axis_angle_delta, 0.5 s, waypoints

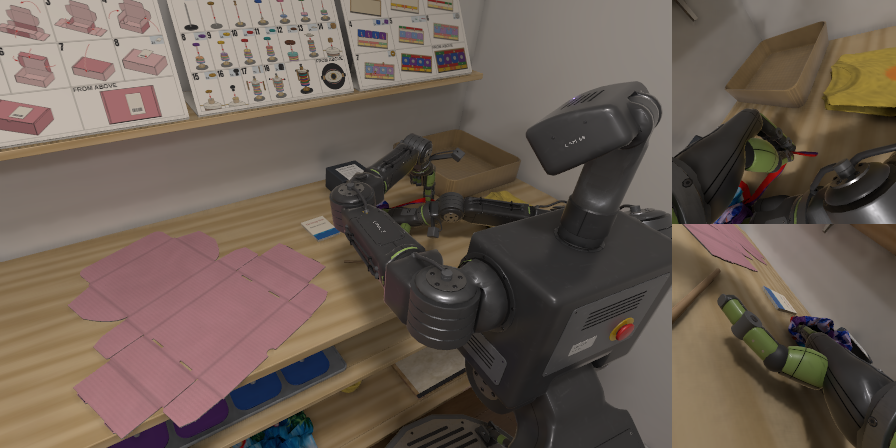R 556 -14 718, 26 18 -95, 65 69 31, 95, tips 120 35 37, 26 139 101, 4 150 106, -18 144 97, -24 37 55. L 565 -145 836, -11 -14 -98, -77 64 0, 0, tips 15 -40 125, 24 -50 126, 6 -48 126, -10 -43 56, -22 -41 51. Base. Camera -291 546 1466, 75 -34 -57, -40 -91 2

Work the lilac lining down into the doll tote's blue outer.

right position: 0.0 0.0 0.0; gripper: 9.5; index: 0.0 0.0 0.0; middle: 0.0 0.0 -0.1; ring: 0.0 0.0 0.0; little: 0.0 0.0 0.0
left position: 0.0 0.0 0.0; gripper: 3.1; thumb: 0.0 1.5 -0.1; index: -0.1 -2.0 0.0; middle: 0.1 -2.2 -0.1; ring: 0.0 0.2 0.7; little: 0.1 0.2 0.8
